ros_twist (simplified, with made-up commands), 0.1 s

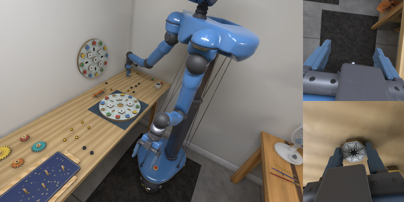R 326 -680 19, 0 0 -100, -32 -95 0, 51. L 356 487 187, 36 38 -85, 72 -70 0, 94. Base. Camera 499 886 880, -24 -76 -61, -97 19 15

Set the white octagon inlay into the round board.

right_twist: {linear: {x: 0.000, y: 0.000, z: 0.030}, angular: {x: 0.00, y: 0.00, z: 0.00}}
right_gripper: {position: 0.037}
left_twist: {linear: {x: 0.000, y: 0.000, z: 0.000}, angular: {x: 0.00, y: 0.00, z: 0.00}}
left_gripper: {position: 0.094}
cmd_vel: {linear: {x: 0.000, y: 0.000}, angular: {z: 0.00}}
